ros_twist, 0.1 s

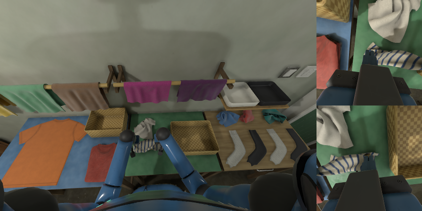R 441 -44 871, 26 0 -97, 0 -100 0, 2. L 439 144 869, 26 0 -97, 0 -100 0, 2. Base. Head -3 52. Camera 106 -4 1684, 62 -3 -78, -5 -100 0

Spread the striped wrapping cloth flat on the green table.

right_twist: {linear: {x: -0.047, y: 0.002, z: 0.020}, angular: {x: -0.01, y: -0.14, z: 0.00}}
right_gripper: {position: 0.000}
left_twist: {linear: {x: -0.044, y: -0.002, z: 0.026}, angular: {x: -0.01, y: -0.18, z: 0.00}}
left_gripper: {position: 0.006}
cmd_vel: {linear: {x: 0.000, y: 0.000}, angular: {z: 0.00}}
head: {pan: 0.00, tilt: 0.00}
